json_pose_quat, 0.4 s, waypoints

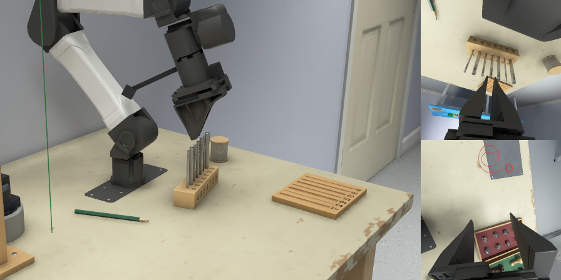R 266 -339 123, 32 27 -91, 95 -9 31, 75. L 195 325 125, 37 11 -92, -27 96 1, 13. Camera 807 -725 544, -45 83 -34, 87 49 3
{"right": {"position": [0.266, -0.339, 0.123], "rotation": [0.013, 0.707, 0.675, 0.213], "gripper": 0.075}, "left": {"position": [0.195, 0.325, 0.125], "rotation": [0.192, -0.130, 0.972, 0.030], "gripper": 0.013}}

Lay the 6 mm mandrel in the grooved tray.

{"left": {"position": [0.202, 0.327, 0.108], "rotation": [0.189, -0.131, 0.973, 0.028]}}
